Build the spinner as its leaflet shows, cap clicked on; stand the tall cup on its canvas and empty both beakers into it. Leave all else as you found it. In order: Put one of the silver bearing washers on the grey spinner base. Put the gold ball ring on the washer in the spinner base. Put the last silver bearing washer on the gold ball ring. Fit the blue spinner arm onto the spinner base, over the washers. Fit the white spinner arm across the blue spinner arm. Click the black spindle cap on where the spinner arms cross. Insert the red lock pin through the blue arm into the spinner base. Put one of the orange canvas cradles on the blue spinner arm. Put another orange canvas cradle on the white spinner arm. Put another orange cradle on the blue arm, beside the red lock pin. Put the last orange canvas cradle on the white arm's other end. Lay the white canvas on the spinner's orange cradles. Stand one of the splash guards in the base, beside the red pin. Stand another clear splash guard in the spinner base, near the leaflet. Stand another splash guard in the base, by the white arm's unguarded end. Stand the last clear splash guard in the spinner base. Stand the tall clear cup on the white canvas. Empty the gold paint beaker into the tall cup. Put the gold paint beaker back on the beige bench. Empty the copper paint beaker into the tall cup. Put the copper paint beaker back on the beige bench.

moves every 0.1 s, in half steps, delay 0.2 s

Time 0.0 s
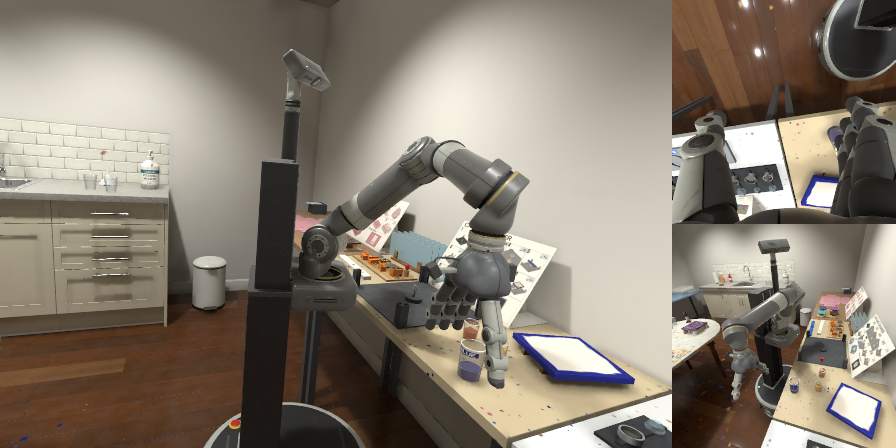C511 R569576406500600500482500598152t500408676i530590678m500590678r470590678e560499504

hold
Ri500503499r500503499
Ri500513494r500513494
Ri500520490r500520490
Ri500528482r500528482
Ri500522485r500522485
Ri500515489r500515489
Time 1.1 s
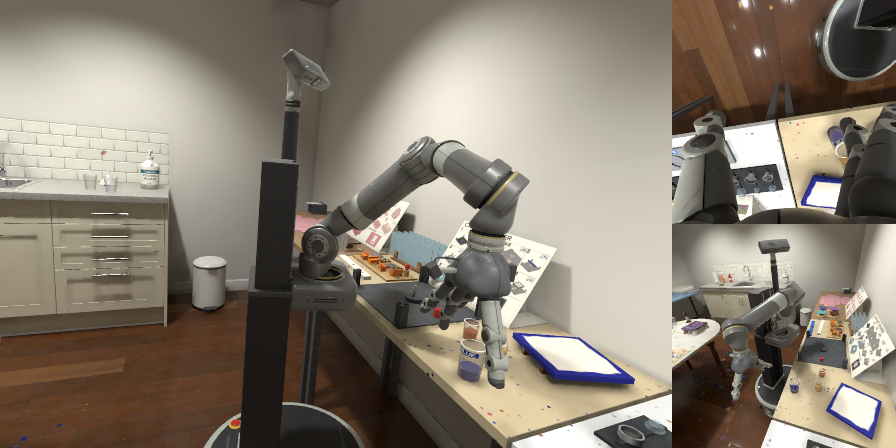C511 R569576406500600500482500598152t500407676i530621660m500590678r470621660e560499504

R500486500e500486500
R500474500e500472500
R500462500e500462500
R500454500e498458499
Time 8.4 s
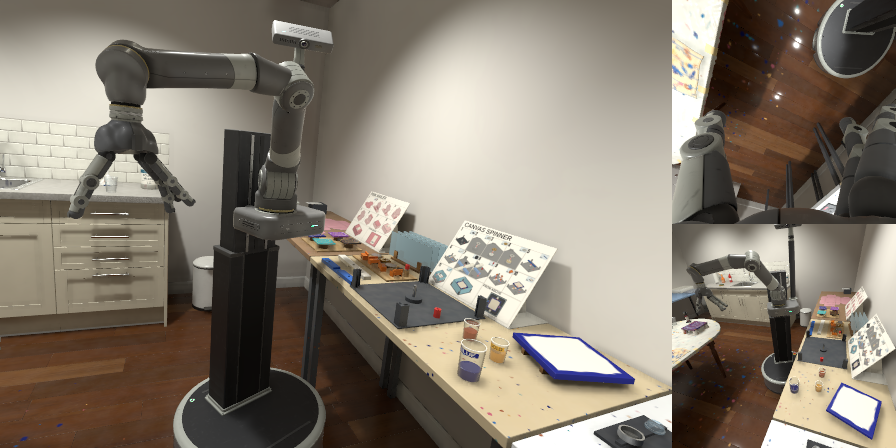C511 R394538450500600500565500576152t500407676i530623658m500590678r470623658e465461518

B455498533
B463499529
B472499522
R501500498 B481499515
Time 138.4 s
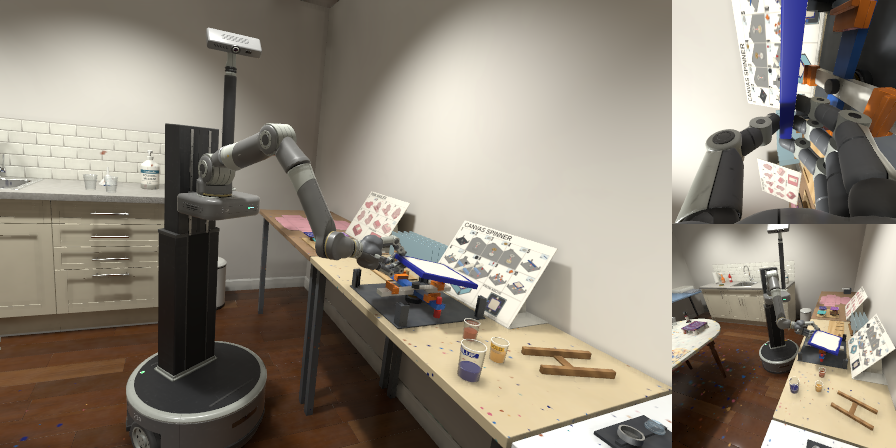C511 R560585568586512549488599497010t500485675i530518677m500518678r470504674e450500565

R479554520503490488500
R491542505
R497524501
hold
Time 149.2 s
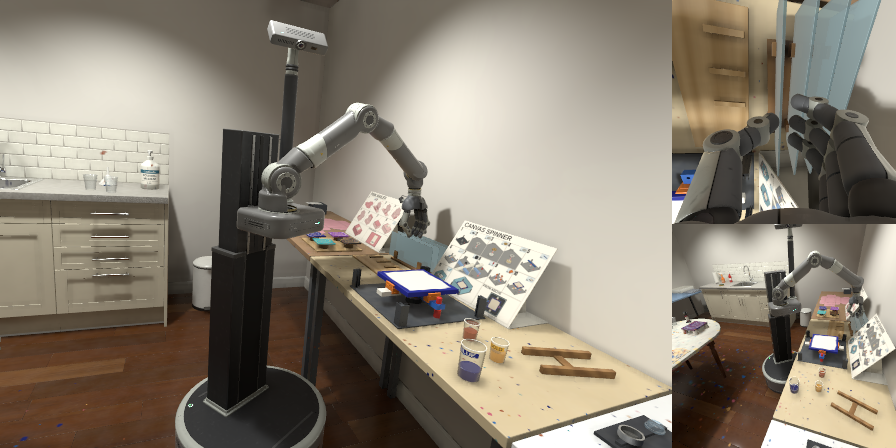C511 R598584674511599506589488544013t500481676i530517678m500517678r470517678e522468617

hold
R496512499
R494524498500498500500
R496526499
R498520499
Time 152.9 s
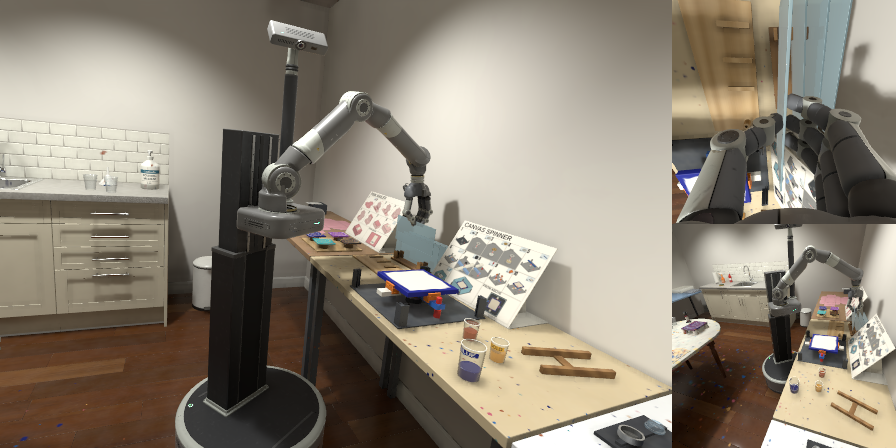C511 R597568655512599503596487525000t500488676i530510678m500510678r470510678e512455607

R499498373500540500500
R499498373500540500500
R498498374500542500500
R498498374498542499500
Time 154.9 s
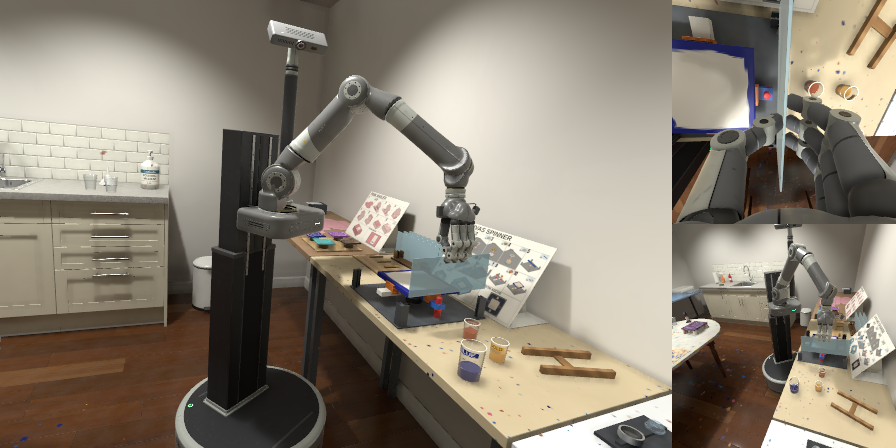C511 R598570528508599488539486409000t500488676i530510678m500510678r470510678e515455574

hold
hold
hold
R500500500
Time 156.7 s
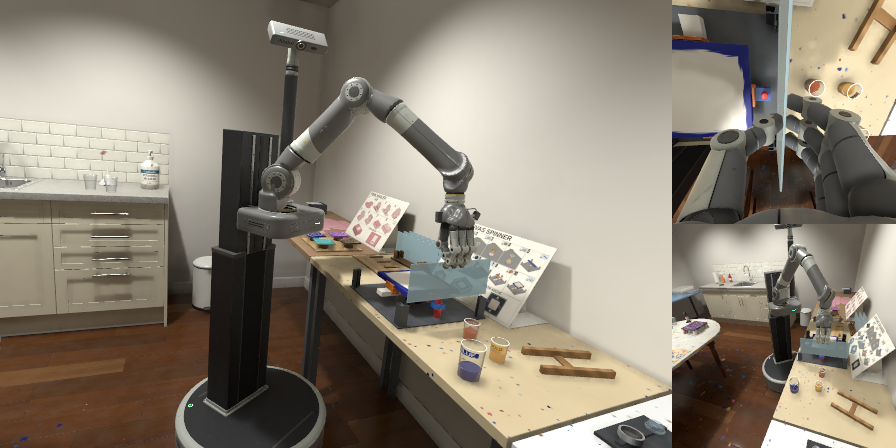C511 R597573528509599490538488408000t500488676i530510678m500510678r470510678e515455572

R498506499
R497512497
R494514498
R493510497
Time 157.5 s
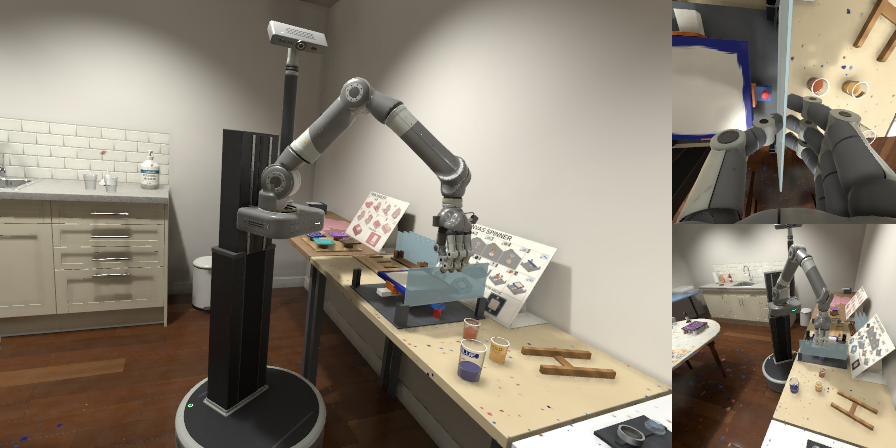C511 R596576527509599490538488408000t500488676i530510678m500510678r470510678e516456572

hold
hold
hold
hold
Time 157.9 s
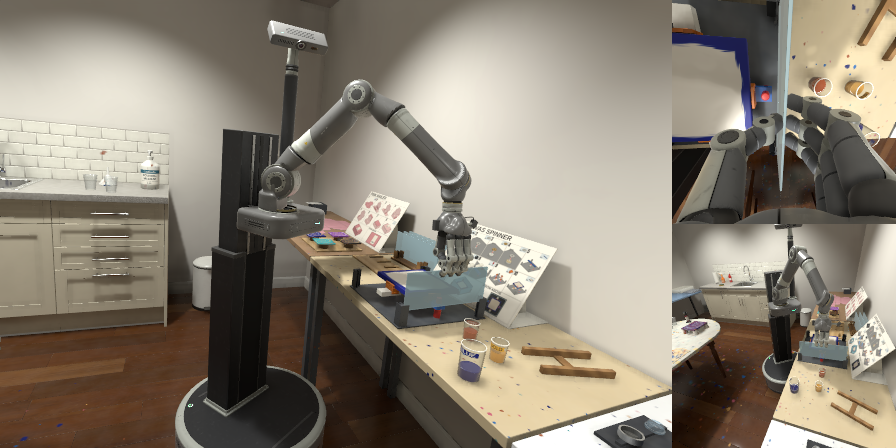C511 R596579527507599490538488408000t500488676i530510678m500510678r470510678e517457572

R504518501499500502500
R507536503497500503500
R506550502497500503500
R502548501
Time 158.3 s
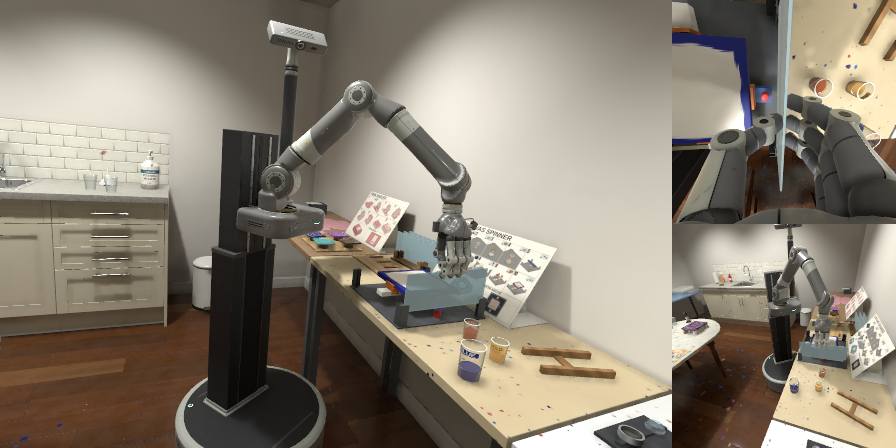C511 R597584527506599489538487408000t500488676i530510678m500510678r470510678e520459572

R500538500
R500526500
R500512500
Rt500515493i500491496m500491496r500491496
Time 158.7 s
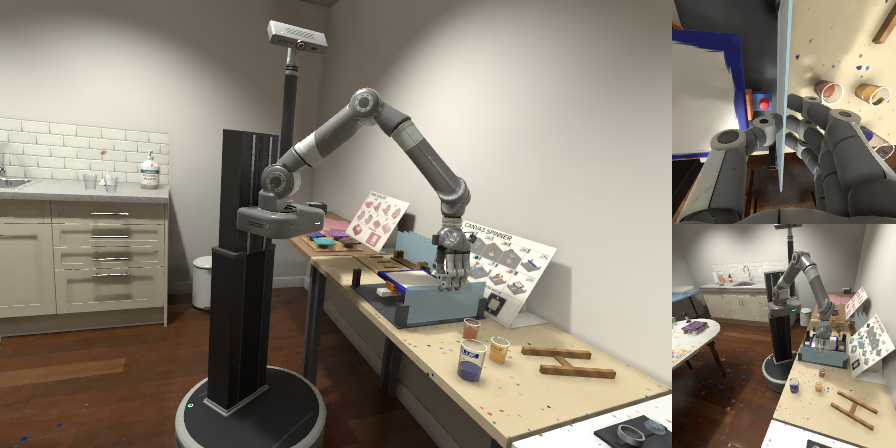C511 R597592528506599488538487408000t500489676i530510678m500510678r470510678e524463571

Rt500505498i500497499m500497499r500497499
Rt500499500i500501500m500501500r500501500
Rt500498500i500502500m500502500r500502500
Rt500497500i500503500m500503500r500503500
Rt500496500i500504500m500504500r500504500
R500502500t500494500i500505500m500505500r500505500
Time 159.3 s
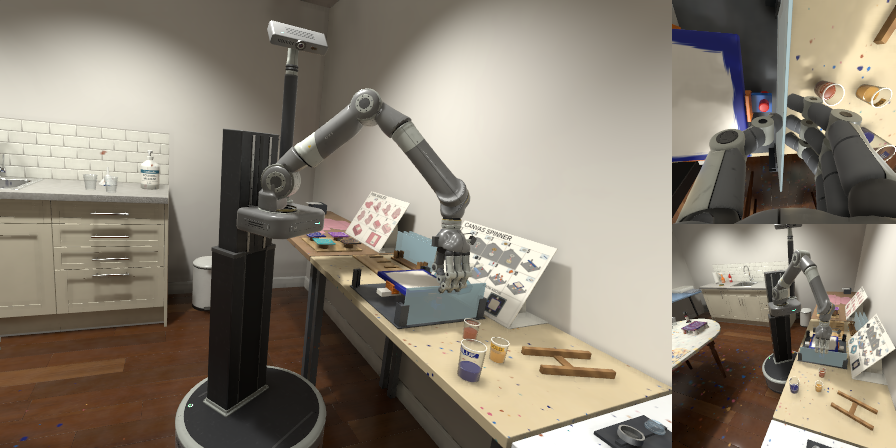C511 R597592528506599488538487408003t500486676i530512678m500512678r470512678e524463571

Rt500496500r500503500
Rr500502500
hold
hold
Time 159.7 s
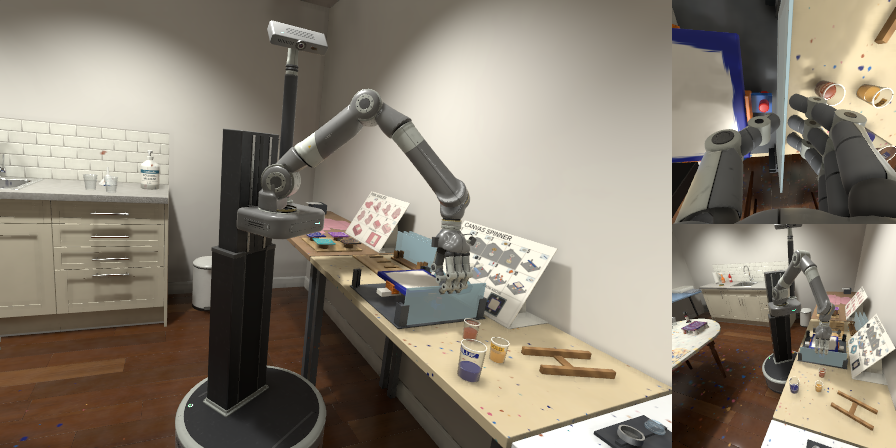C511 R597593528506599488538487408012t500481676i530516678m500516678r470516678e524463571

hold
hold
R500474500
R500448506500498500500
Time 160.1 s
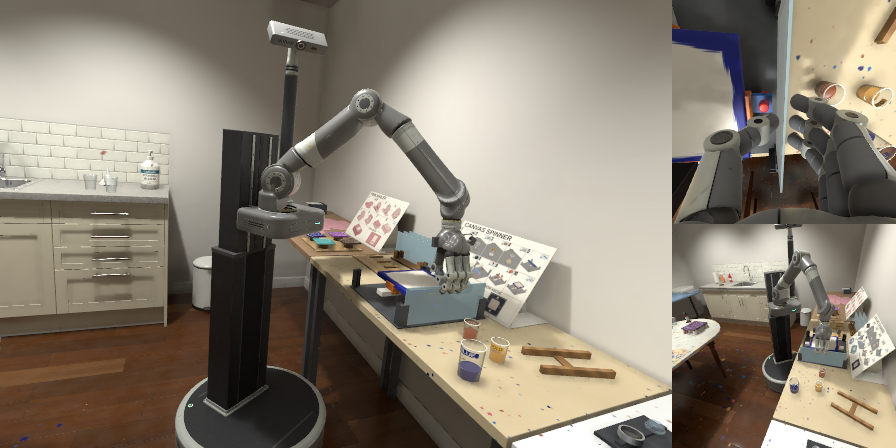C511 R597592528506599488538487408013t500481676i530517678m500517678r470517678e524463571

R501446539500488500500
R504464577500476500500
R507482606499468502500
R506494619499462502500
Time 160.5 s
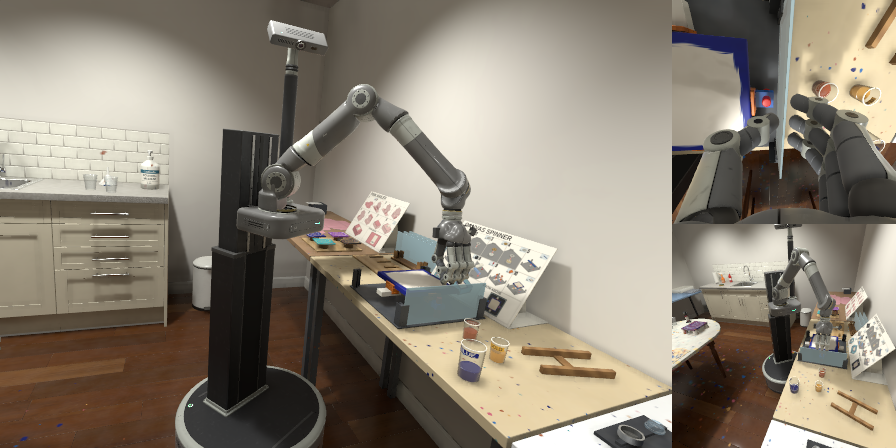C511 R597583533507599489544487411013t500481676i530517678m500517678r470517678e518457575

R507500623499462502500
R509500624500462500500
R508500626502460501500
R507500623502460501500
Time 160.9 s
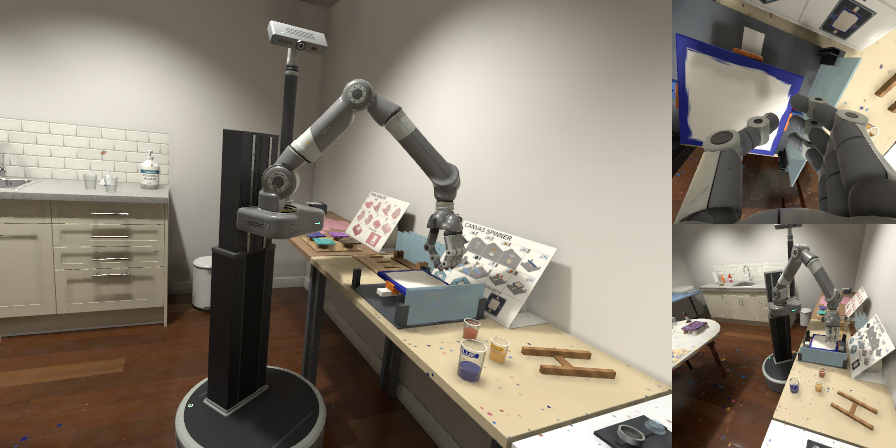C511 R599582559509599490567487427013t500481676i530517678m500517678r470517678e515454584

R507500623500462500500
R509500624500462500500
R508500626502462501500
R507500623502462501500
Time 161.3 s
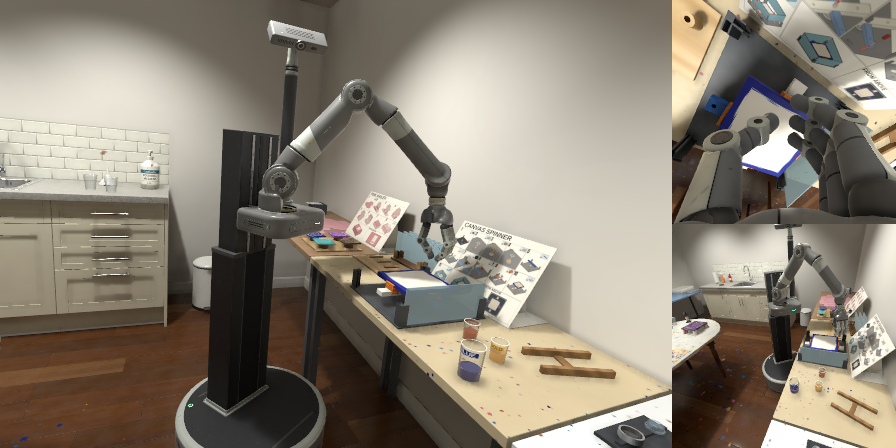C511 R600582587512599493586487450013t500481676i530517678m500517678r470517678e514454591

R507500621500460500500
R509498624500460500500
R509500624500462500500
R509500624500462500500
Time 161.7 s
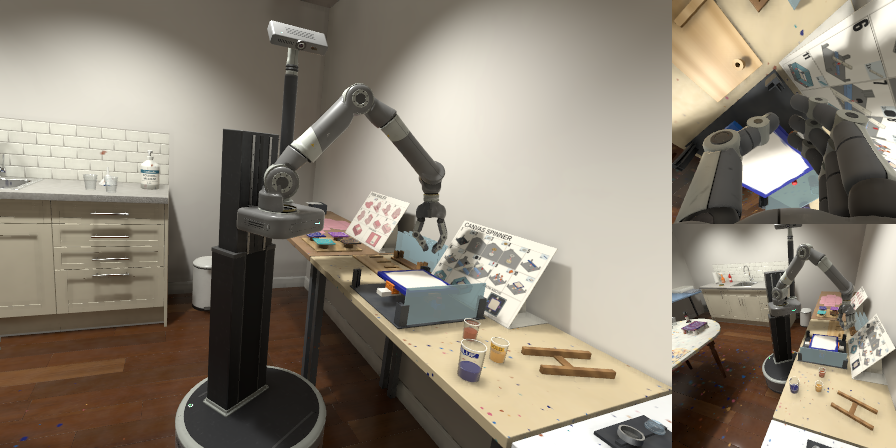C511 R602582618513599497597487481013t500481676i530517678m500517678r470517678e516456599

R507500623502460501500
R508500626502460501500
R509500624500462500500
R507500621500462500500
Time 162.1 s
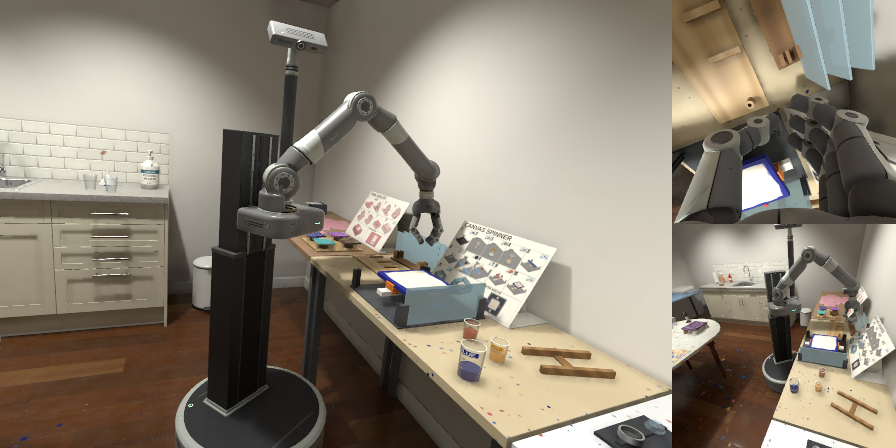C511 R604582646512599501599488511013t500481676i530517678m500517678r470517678e520462608

R506500619503464499500
R506502608503466499500
R505508579500474500500
R504514549500484500500
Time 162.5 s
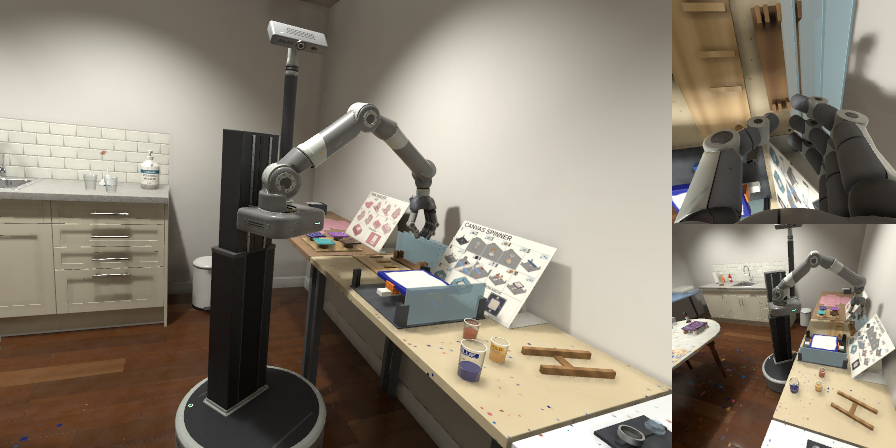C511 R605582669511599504593488535013t500481676i530517678m500517678r470517678e524471617

R502510522
hold
hold
hold
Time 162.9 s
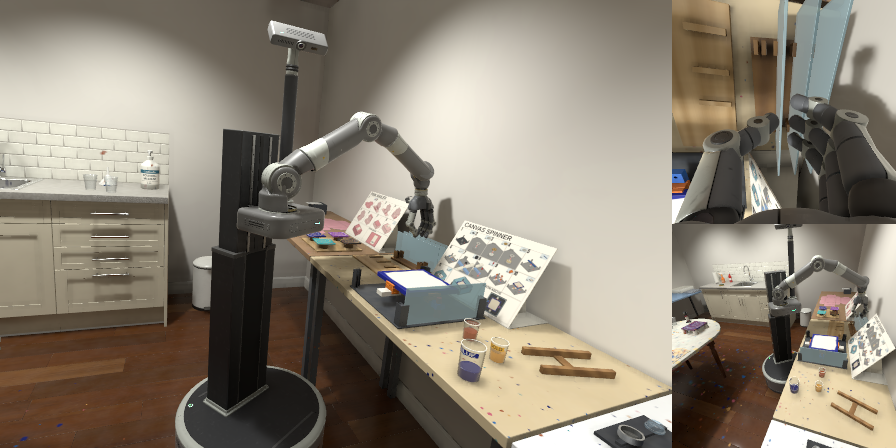C511 R606584678510599505589489544013t500481676i530517678m500517678r470517678e526475621

hold
R499512497501498498500
R498524495
R498526495
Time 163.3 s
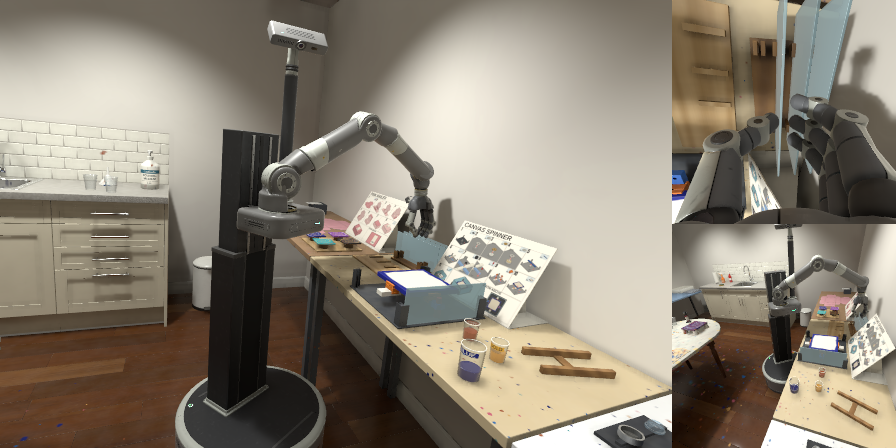C511 R606584678511599505589488544013t500481676i530517678m500517678r470517678e526475621

R499522497
R500518500
R500516500
R500510500
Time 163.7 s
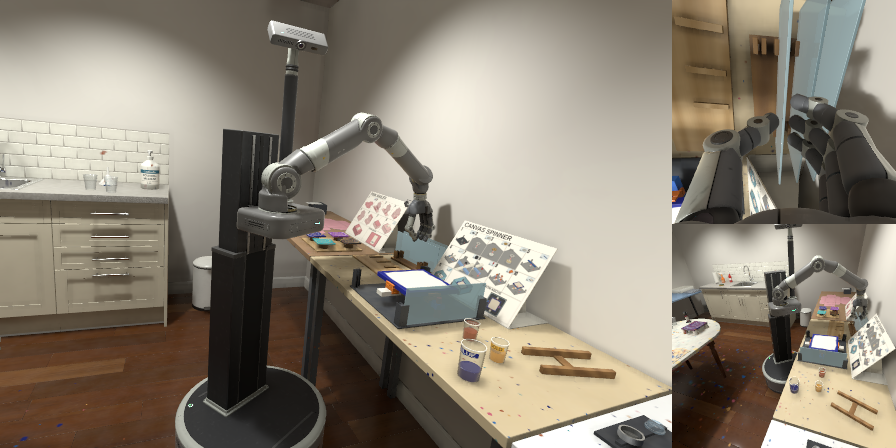C511 R605590678511599506588487545013t500481676i530517678m500517678r470517678e527477621

hold
hold
Rt500504500i500495500m500495500r500496500
Rt500505500m500494500
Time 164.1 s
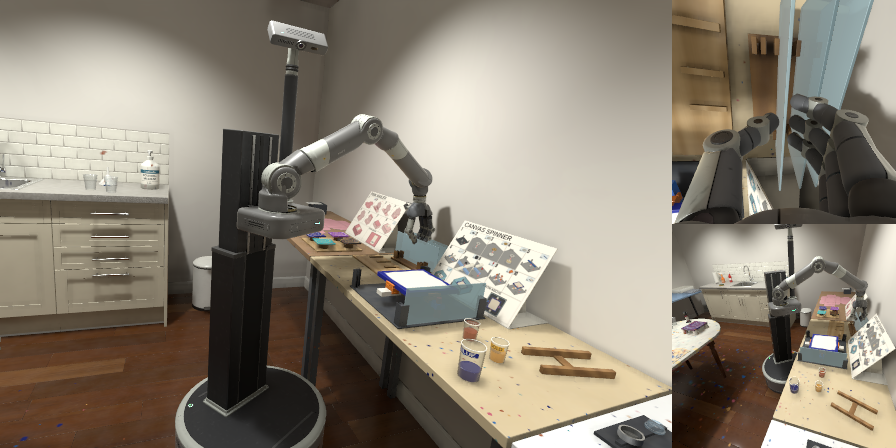C511 R605592678511599506588487545013t500481676i530517678m500517678r470517678e527477621

Rt500505500i500495500r500495500
Rt500505500i500494500m500494500r500495500
Rt500505500i500494500m500494500r500495500
Rt500501500i500498500m500498500r500495500
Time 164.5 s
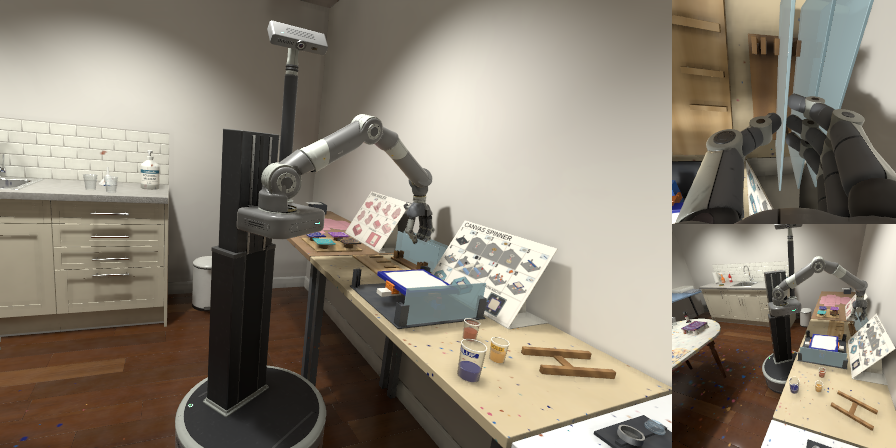C511 R605591678511599506588487545003t500485676i530512678m500512678r470513678e527477621

Rt500504498i500497498m500497498r500499499
Rt500513494i500493497m500493497r500496498
Rt500521490i500489495m500489495r500492496
Rt500522489i500488495m500488495r500490496
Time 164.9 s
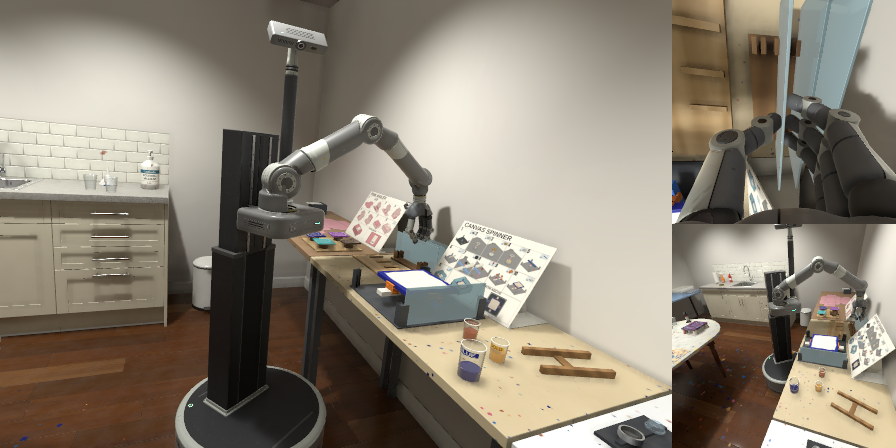C511 R605592678511599506589487545000t500486676i530510678m500510678r470510678e527477621

hold
Rm500487495
hold
Rr500490496
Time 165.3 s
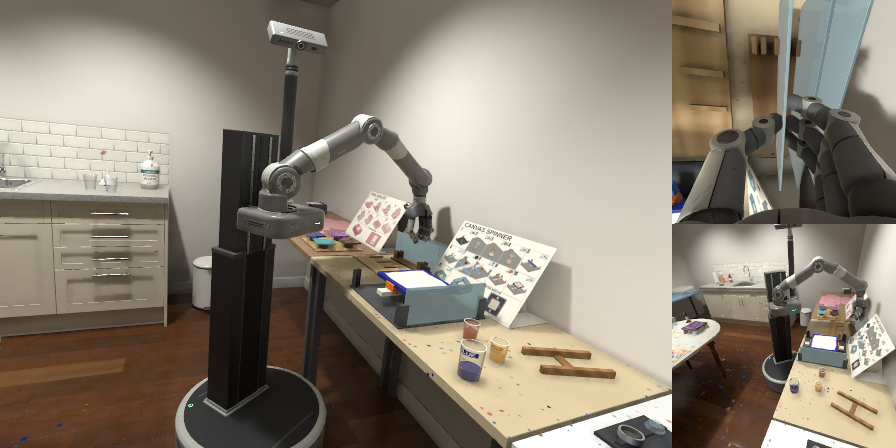C511 R605592678511599506589487545000t500488676i530509678m500509678r470510678e527477621

hold
R498494499
R498474499
R500452500
R500434500
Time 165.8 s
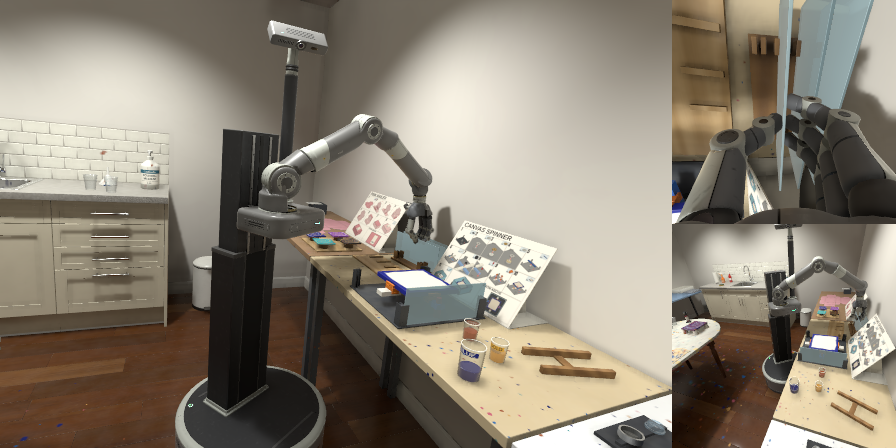C511 R605591678511599506589487545000t500488676i530509678m500509678r470509678e527476621

R498428495
R493422480
R482426458
R471450426501502503500
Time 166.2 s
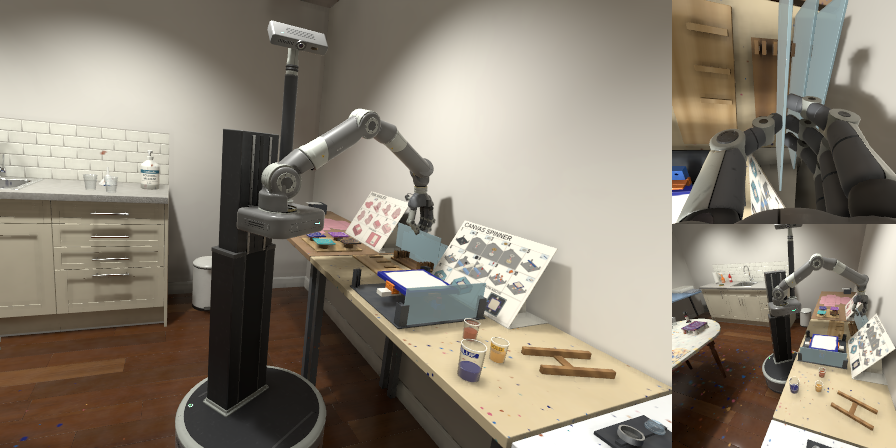C511 R605577677512599506588487545000t500488676i530509678m500509678r470510678e522469618

R460478400501504503500
R459496387
R462498386501502503500
R469498384501502503500
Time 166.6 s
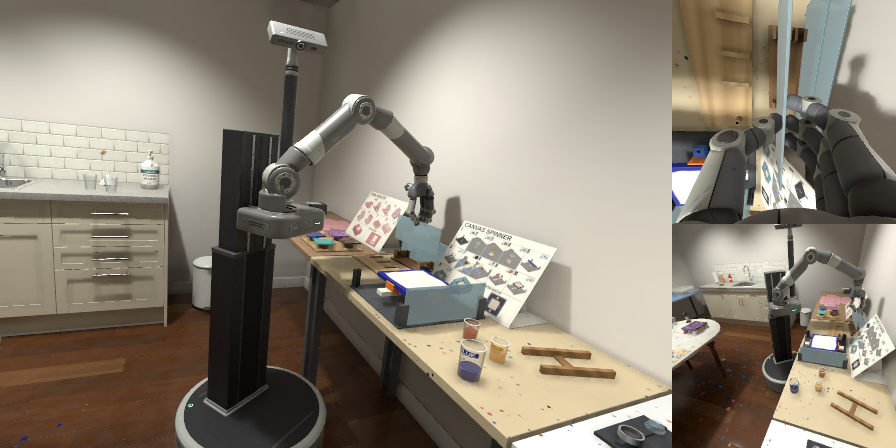C511 R598568656512599506589487543000t500488676i530509678m500509678r470510678e514456605

R476498383501504503500
R485500382
R494500381501504503500
R511500382
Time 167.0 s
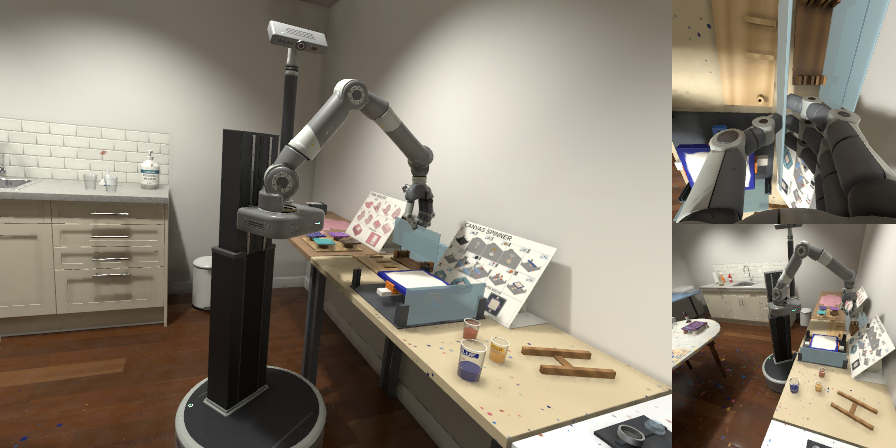C511 R592568634511599507590487541000t500488676i530509678m500509678r470510678e506449593

R525498383
R542498390499502502500
R555500395
R567500402
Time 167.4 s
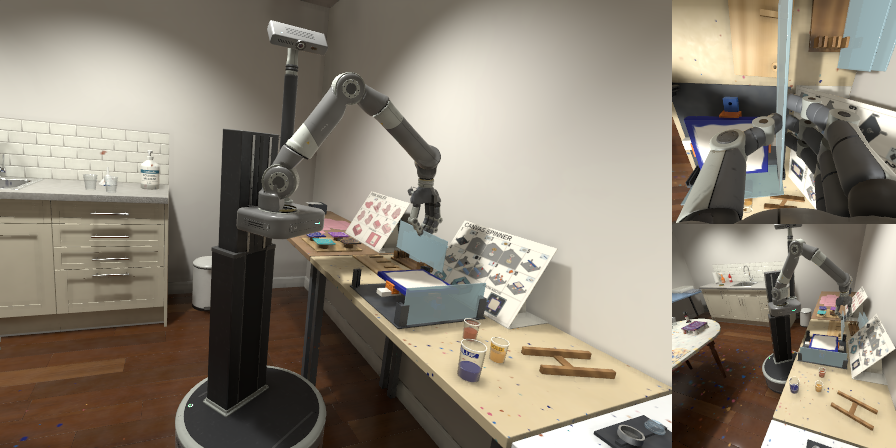C511 R596568608510599508591487540000t500488676i530509678m500509678r470510678e507449583

R573500409
R571500421
R563502435
R542514459
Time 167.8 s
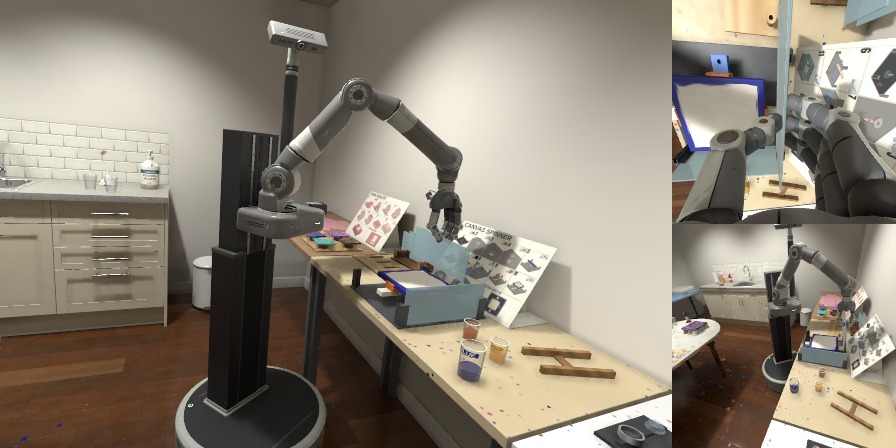C511 R611568587509599508591488539000t500488676i530509678m500509678r470510678e517457576

R521526480
R507520494
hold
hold
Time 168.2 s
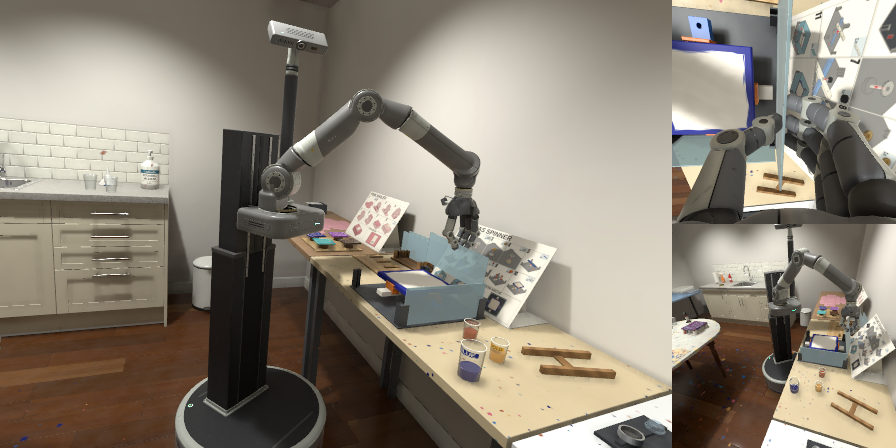C511 R619572579509599508591489539000t500488676i530509678m500509678r470510678e523462573

hold
hold
R500500500502502501500
R500502500
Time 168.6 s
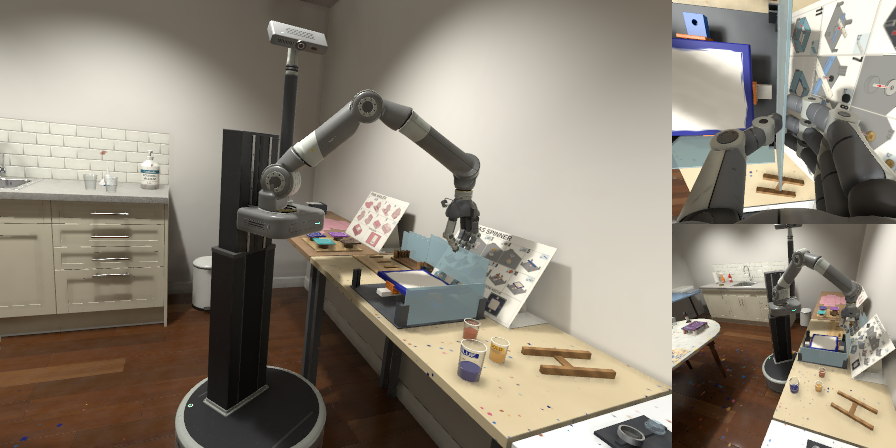C511 R619572579510599508591488539000t500488676i530509678m500509678r470510678e523462573

hold
hold
R500498500
hold
